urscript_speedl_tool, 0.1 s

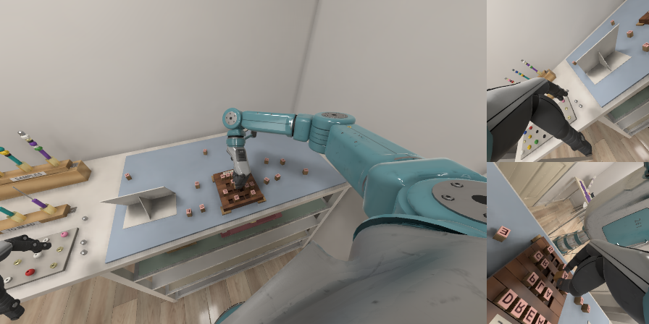R -25 478 369, -25 96 -9, 34 0 -94, 5, tips 15 32 124, 16 59 125, 7 45 63. L -421 391 74, 0 100 0, 40 0 -92, 96, tips 15 12 123, 21 -106 124, 4 -106 125. Base. Head -35 45. Camera 552, 0 71 71, 100 0 0

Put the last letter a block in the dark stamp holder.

speedl(in_tool([0.006, 0.010, 0.030, -0.03, 0.08, 0.00]), a=5) # right
rq_move(255) # right
set_thumb([0.000, 0.000, 0.000]) # right
set_index([0.000, 0.000, 0.000]) # right
set_middle([0.000, 0.000, 0.000]) # right
speedl(in_tool([0.000, 0.000, 0.000, 0.00, 0.00, 0.00]), a=5) # left
rq_move(0) # left
set_thumb([0.000, 0.000, 0.000]) # left
set_index([0.000, 0.000, 0.000]) # left
set_middle([0.000, 0.000, 0.000]) # left
set_base([0.000, 0.000, 0.00])
set_head([0.00, 0.00])
